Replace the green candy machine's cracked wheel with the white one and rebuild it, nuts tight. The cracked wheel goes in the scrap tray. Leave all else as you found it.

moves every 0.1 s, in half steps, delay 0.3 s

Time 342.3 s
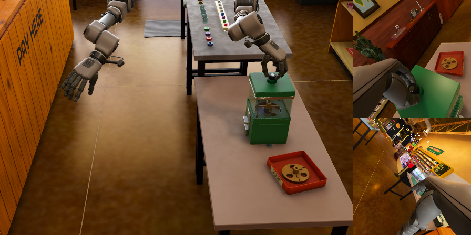C534 R408717601465590476466463413096t515488623i526605624m505606625r484606622l460602603e438669716 L590716633500600500408500540026t515475624i522435625m505433625r489460566l473462559e572680724

L502500500498592500500t502471489i499514496m500514494r500500497l500500498
L502498500498592502500t503467486i499515495m500516493r500500497l500500498
L504498501500594502500t503463483i499517494m500517492l500500498
L504498501500594500500t504460480i499519493m500519491r500500497l500500498
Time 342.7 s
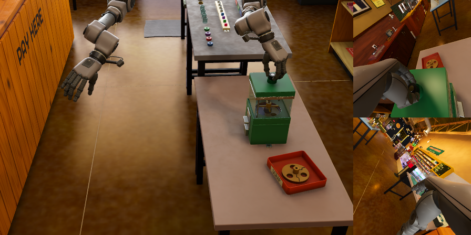C534 R408717601465590476466463413096t515488623i526605624m505606625r484606622l460602603e438669716 L589716634501600501441500581021t516471624i522435625m505434625r489460563l473462556e581679733

L504498501500588500500l500499498
L504498499498556502500r500499497l500499498
Lm500520491l500499498
hold
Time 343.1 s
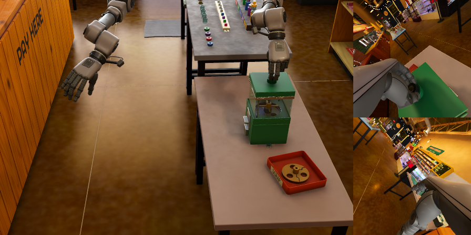C534 R408717601465590476466463413096t515488623i526605624m505606625r484606622l460602603e438669716 L589716634501600501506499600020t516470624i522436625m505434625r489460559l473462554e605670738

Lt502461481r500499499l500499499
L503498496500508500500
L503498496500546498500
L503500496500584498500
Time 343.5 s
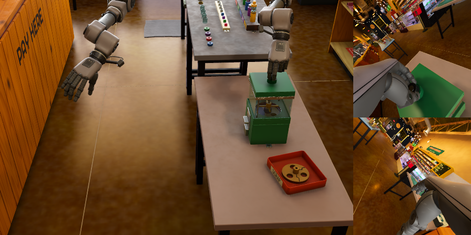C534 R408717601465590476466463413096t515488623i526605624m505606625r484606622l460602603e438669716 L589716634500600500523500597020t517470624i522436625m505434625r488459557l473461552e614665737

L505500497500602500500
L505498495500600502500
L503496494500566502500
hold
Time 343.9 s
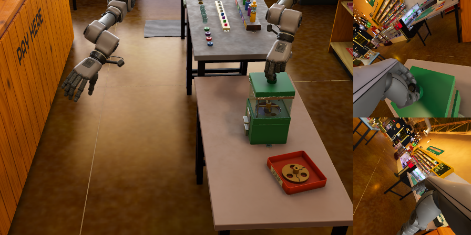C534 R408717601465590476466463413096t515488623i526605624m505606625r484606622l460602603e438669716 L589716635501600500568499573020t515470624i522436625m505434625r488458556l472460551e625656729

hold
hold
L501498494500546500500
L501498494500590500500
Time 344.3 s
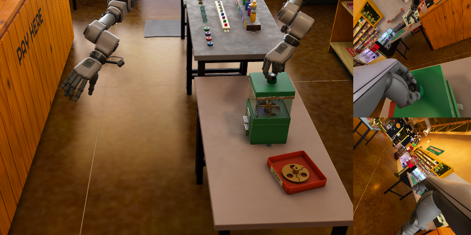C534 R408717601465590476466463413096t515488623i526605624m505606625r484606622l460602603e438669716 L590716635500600500586500551020t517470624i522436625m505434625r488458556l472460551e627654723

L501498494500606500500
L501498496500602502500t498461481r500499499l500499499
L498498498502564502500
L498498500502526500500t493461480m500518491
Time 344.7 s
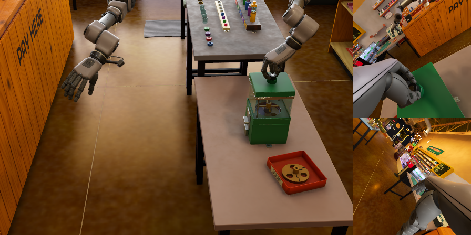C534 R408717601464590476466463413096t515488623i526605624m505606625r484606622l460602603e438669716 L590716634501600500599499512019t520470624i522436625m505435625r488458556l472460551e623656716

hold
hold
L498498502500506500500t497470487i499516494m500513494
L498498502500510500500t497489497i500506498m500505498
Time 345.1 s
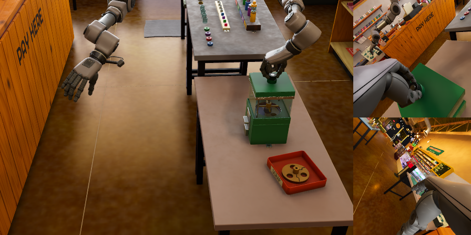C534 R408717601464590476466463413096t515488623i526605624m505606625r484606622l460602603e438669716 L590716634500600500597500475019t522470624i522435625m505436625r488457555l472459550e613660704

Lt500501500i500500501m500499500
Li500499500
Lt499500500m500499500
Lt499500500
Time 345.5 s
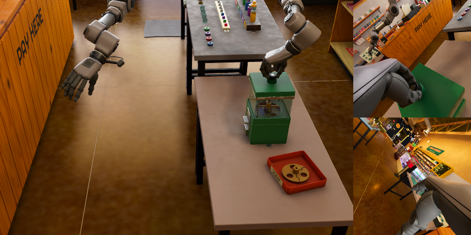C534 R408717601465590476466463413096t515488623i526605624m505606625r484606622l460602603e438669716 L590716634500600500596500472021t523471624i522434625m505436625r488457555l472459550e612661703

L500500500t499502500i500497500m500497500
Lt497507499i501493500m500493500r500501503l500501503
Lt495509499i501492500m500492500r500503506l500501504
Lt495506500i500496500m500495500r500503507l500501504
L500498500t496502500m500499500r500501506l500501504
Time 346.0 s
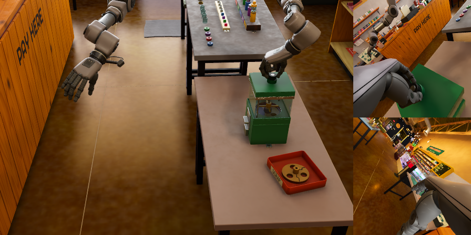C534 R408717601465590476466463413096t515488623i526605624m505606625r484606622l460602603e438669716 L590716634500600500596500470027t522474625i522431625m505432625r488457556l472459550e612661703

L500486500t498503500i500497500m500497500r500500504l500501504
L500470500t499506500i501493500m500493500r500500503l500501504
L501460504t499509500i501491500m500490500l500501503
L504456511t500510500i501490500m500489500
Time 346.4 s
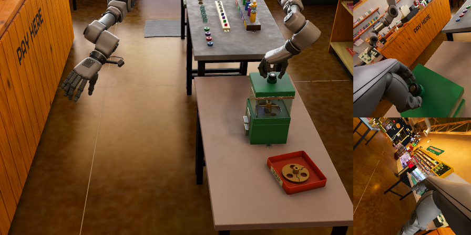C534 R408717601465590476466463413096t515488623i526605624m505606625r484606622l460602603e438669716 L590715634500600500596500470040t516481624i523426625m505426625r489460563l473461555e612661703

L509454532t500511500i501490500m500489500
L512452554t500511500i501490500m500490500
L517446571
L517444573
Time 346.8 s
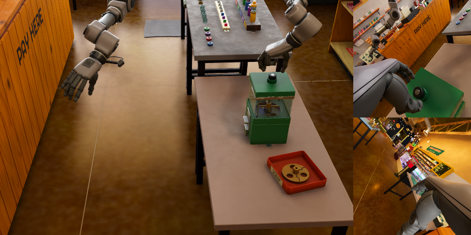C534 R408717601465590476466463413096t515488623i526605624m505606625r484606622l460602603e438669716 L590707635500600500596500470059t515490624i524416625m505416625r489460566l473462560e617657705

L512458556
L505474535
L502486516
hold
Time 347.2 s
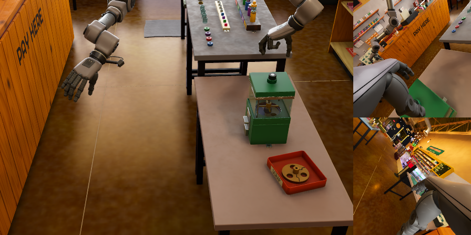C534 R408717601465590476466463413096t515488623i526605624m505606625r484606622l460602603e438669716 L594696649501600499596499470079t515501624i525406625m505406625r489460566l473462560e639634714

hold
hold
hold
hold
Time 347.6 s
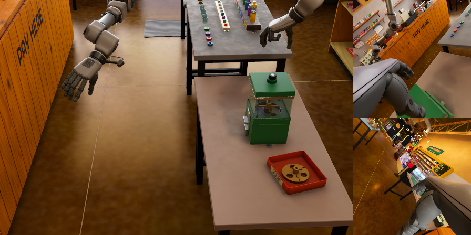C534 R408717601465590476466463413096t515488623i526605624m505606625r484606622l460602603e438669716 L594692653500600500596500470080t515501624i525406625m505406625r489460566l473462560e645618713

hold
hold
hold
hold
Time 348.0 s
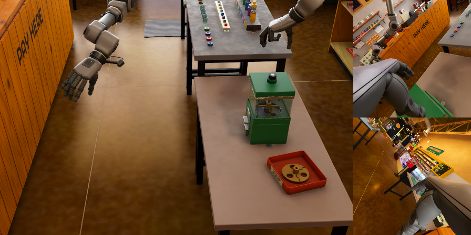C534 R408717601465590476466463413096t515488623i526605624m505606625r484606622l460602603e438669716 L594692653500600500596500470080t515501624i525406625m505406625r489460566l473462560e645618714

hold
hold
hold
hold
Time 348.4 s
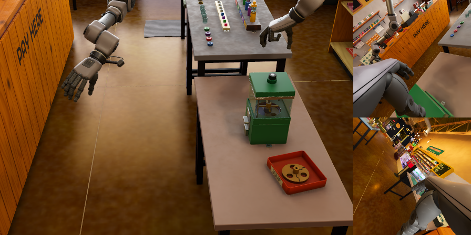C534 R408717601465590476466463413096t515488623i526605624m505606625r484606622l460602603e438669716 L594692653500600500596500470080t515501624i525406625m505406625r489460566l473462560e645618714

done
